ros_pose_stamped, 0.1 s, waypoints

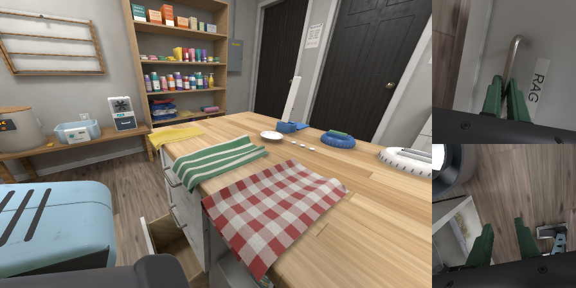R 240 -458 498, -1 -1 -100, -100 0 1, 31. L 215 541 253, 76 26 -60, 62 0 79, 10. Base. Head 55 25. Camera 251 75 1070, 52 74 -42, 82 -57 0
right_pose: {position: {x: 0.2396, y: -0.4580, z: 0.4979}, orientation: {x: 0.707, y: -0.707, z: 0.001, w: 0.006}}
right_gripper: {position: 0.0313}
left_pose: {position: {x: 0.2154, y: 0.5407, z: 0.2532}, orientation: {x: 0.590, y: 0.671, z: 0.390, w: 0.222}}
left_gripper: {position: 0.0098}
base: {forward: 0.0000, left: 0.0000, turn_left: 0.000}
head: {pan: 0.959, tilt: 0.437}

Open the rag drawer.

right_pose: {position: {x: 0.2393, y: -0.4580, z: 0.4987}, orientation: {x: 0.705, y: -0.709, z: 0.004, w: 0.002}}
left_pose: {position: {x: 0.2011, y: 0.5388, z: 0.2503}, orientation: {x: 0.594, y: 0.673, z: 0.385, w: 0.215}}
left_gripper: {position: 0.0001}
base: {forward: 0.0000, left: -0.0002, turn_left: 0.000}
head: {pan: 0.956, tilt: 0.439}
